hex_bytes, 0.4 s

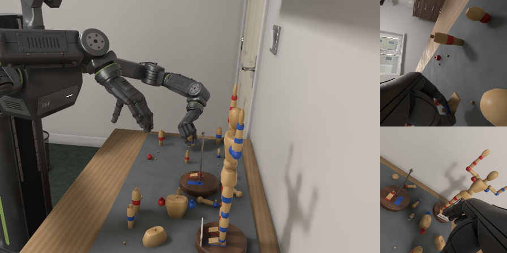R -127 296 729, 0 100 0, 94 0 -33, 81, tips 13 -10 103, 18 89 104, 3 90 105, -11 90 102, -24 88 86. L 34 493 1061, 35 82 -45, 80 0 61, 5, tips 13 -26 104, 13 -50 105, 5 -37 56, -8 -35 50, -18 -34 45. Base. Camera 538, 2 38 93, 100 -6 0

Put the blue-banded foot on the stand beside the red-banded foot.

8008008008008008000008008008008008008008008008008008008008008008006D53BB91C5FC814543FFF8027D77F180C8227F08008008008077EF7F77FA7EF7F6800800800
